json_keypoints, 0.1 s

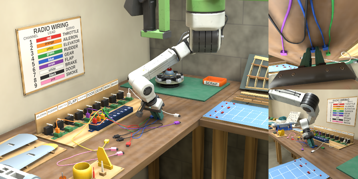R 654 -153 18, 4 -57 -82, 100 8 0, 17. Base. Camera -406 1360 756, 59 -74 -31, -79 -61 -3
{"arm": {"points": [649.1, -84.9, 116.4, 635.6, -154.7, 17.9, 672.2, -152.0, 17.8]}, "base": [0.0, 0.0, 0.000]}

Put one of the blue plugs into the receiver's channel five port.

{"arm": {"points": [649.1, -85.0, 121.0, 644.1, -154.1, 22.6, 664.0, -152.6, 22.5]}}
